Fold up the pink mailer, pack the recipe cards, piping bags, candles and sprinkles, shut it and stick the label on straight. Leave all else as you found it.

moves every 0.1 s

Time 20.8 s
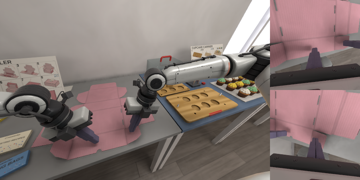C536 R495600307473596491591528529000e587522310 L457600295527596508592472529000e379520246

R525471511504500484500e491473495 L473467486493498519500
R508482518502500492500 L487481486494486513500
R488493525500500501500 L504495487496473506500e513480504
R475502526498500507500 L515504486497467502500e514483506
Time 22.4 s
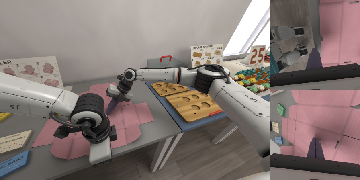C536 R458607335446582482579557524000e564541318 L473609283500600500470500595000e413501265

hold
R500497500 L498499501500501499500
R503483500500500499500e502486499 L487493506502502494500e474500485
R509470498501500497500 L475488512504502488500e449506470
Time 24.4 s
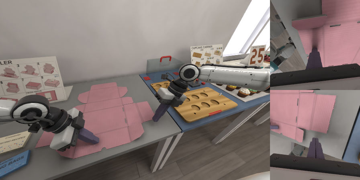C536 R524603319464593488588538528000e615535292 L456610298536593510473500596000e380518246

R503524499 L519504505500497499500e512497515
L518504503500498499500
L515504502
L512504502500499499500
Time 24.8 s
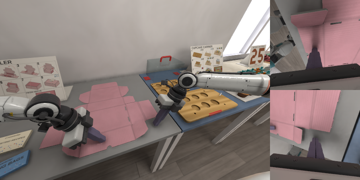C536 R525609318465593488588538528000e615537292 L463610299535593511470500596000e385516251

L508505501
L503505500
hold
hold
R484498499e489494511
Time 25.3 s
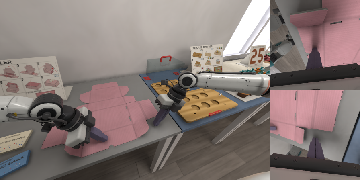C536 R525609318465593488588537528000e615537292 L465610300536593512470500595000e385516252

R469497497e479491520 L502505500499500500500
R474497496500499500500
R487497497
R493493498
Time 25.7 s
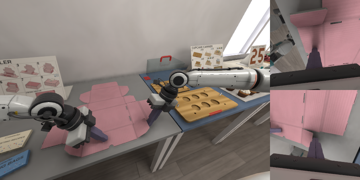C536 R516607317465593488588537529000e609534299 L465610300535593511470500595000e385515253

R491491497
R489489497
R488487497
R484485495
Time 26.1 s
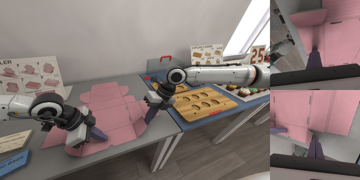C536 R512603316465593488588537529000e606532301 L465610300536593511470500595000e386515253

R478484493
R472487491
R469492491e475488514
R469499490
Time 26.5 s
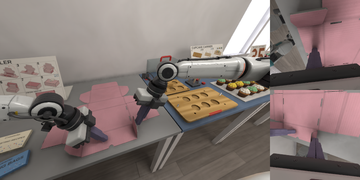C536 R500597312465593488588537529000e597527306 L465610300536593511470500595000e386515253

R470506491
R474515492
R478521493
R485523494
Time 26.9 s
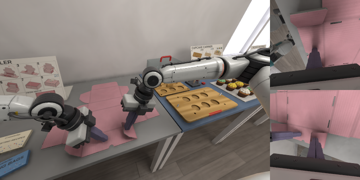C536 R488602308465593488588537529000e586528312 L465610300536593511470500595000e386516253

R490520497
R496511499
R500501501500500499500 L501502499
R509484503502500495500 L498487499
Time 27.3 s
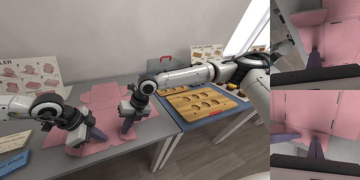C536 R485607307465593488588537529000e582530313 L465610300536593511470500595000e386515252

R517468507503500492500e501474494 L495469499
R525463509504500490500 L493459499
R526467508503500491500 L490460497500499500500
R499480500500500499500 L481470494
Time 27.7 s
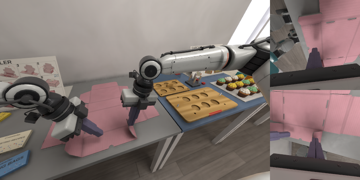C536 R495593310477597493592524530000e585519310 L462594299536593512469500595000e382511245

R469494490497500507500 L471480491e483500470
R457507486496500509500 L463491489e481506467
R461517487497500509500 L460498487e480512466
R477532492498500506500 L460502486e482515466
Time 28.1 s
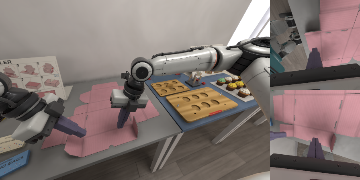C536 R480595305467594488589535529000e577522313 L447589294536592512469500595000e374514230

R493542497 L461502487e485516468
R500534500 L461504487e487517468
R501520500 L463508488e490517472
R500513499 L478521492e494514485
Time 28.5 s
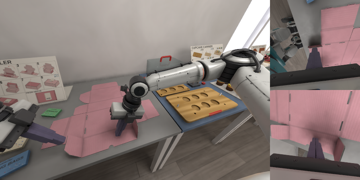C536 R478609305465593487588537529000e575529315 L430591289536592512469500595000e368522216

R500510500 L493532497e497513500
L500523500
hold
hold
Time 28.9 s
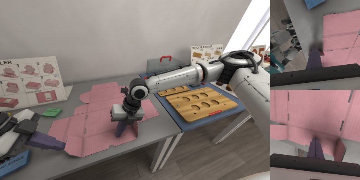C536 R478610304464593487588538529000e575530316 L428600288536593511469500595000e367525216

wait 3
L499501501
hold
L500500501
L500500501
hold
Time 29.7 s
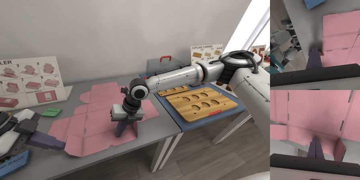C536 R478610305464593487588538529000e575530316 L428600288536593512469500595000e367525216

L501500501
L509499504
L519497508
L529493510
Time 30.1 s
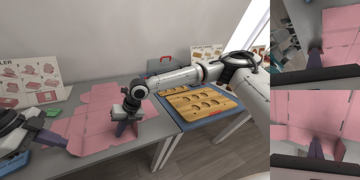C536 R478610305465593487588538529000e575530316 L433599290535593511469500595000e368524220

L534492512
L533497512
L531505511e513490529
L526515509e512494526
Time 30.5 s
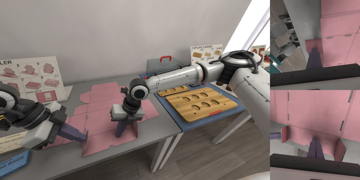C536 R478610305465593487588538529000e575530316 L448599295535593511469500595000e373518233

L521521508
L515522505
L510519503
L505511502
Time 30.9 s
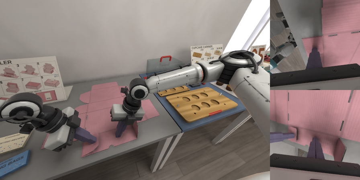C536 R478610305464593487588538529000e575530316 L454607297536593511469500595000e377519242

L500501501500500500500
L491484498499500504500
R500502501 L482469495497500509500
R496488505500500501500 L476466492496500513500
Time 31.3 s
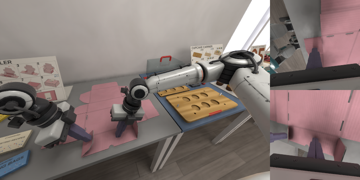C536 R478610305465593487588538529000e575530316 L449599295527596509469500595000e377515240

R489475512500500502500 L476471489495500514500e509474494
R480479522499500504500 L492483483495500512500e515475503
R473492530498500506500 L512495478496500510500
R471500535498500507500 L525506479497500508500
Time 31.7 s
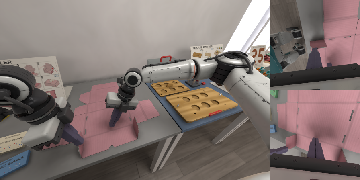C536 R468603315458590485585544528000e571530316 L448593288510599504469500595000e383505241

R471500535498500508500e483513504 L530514483498500506500
R470500535498501508500 L530523489498500504500
R470501535498501507500 L528528496498501503500
R474509530498500506500 L527529500498500503500
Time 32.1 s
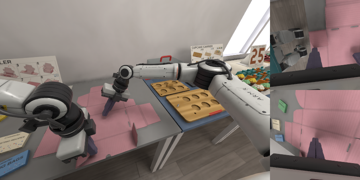C536 R455603331449584482580554526000e562537318 L461602284503600501469500595000e396502254

R480516524499500505500 L525527501499500503500
R489512514 L515516501500500502500
R496503504501501502500 L505505501
R499499500
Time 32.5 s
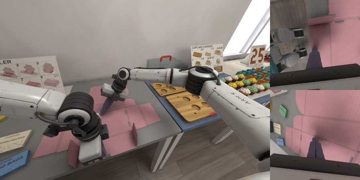C536 R451607335445582481578558525000e556543318 L467608284500600500469500595000e405503263

L500500500
hold
hold
hold
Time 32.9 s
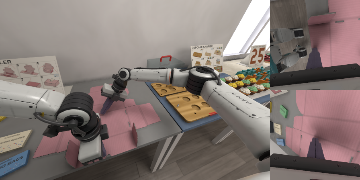C536 R451607335445582482578558525000e557543318 L467608284500600500469500595000e405503262

R500502483 L499500482500501500500e499493496
R499504469500501500500 L497502467e498489492
R499507477 L497505477500501500500
R500510492 L499508495
